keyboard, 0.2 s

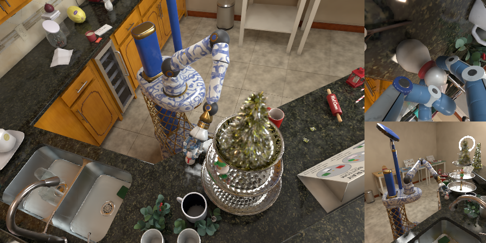R -76 1045 544, -44 64 -63, -37 -77 -53, 36, tips 0 28 102, 22 13 150, -21 12 150. Base. Camera 1110, -9 81 58, 99 12 0

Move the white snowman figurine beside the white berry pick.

> a1 f3 x15
